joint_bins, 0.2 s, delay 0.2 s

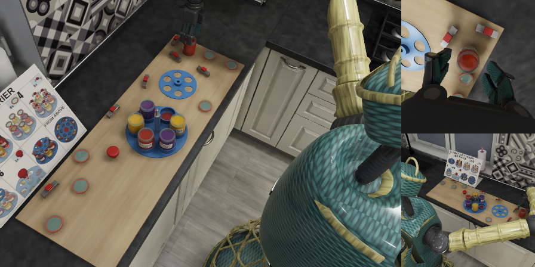R joints 124 52 41 88 -68 -72 14, 799 -467 1024, 0 0 -100, 16 -99 0, 77. Torso joints 678. Base. Camera 234 544 2036, 22 -51 -83, -84 -54 11

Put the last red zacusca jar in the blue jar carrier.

125 128 126 128 127 132 129 174 128 128 128 128
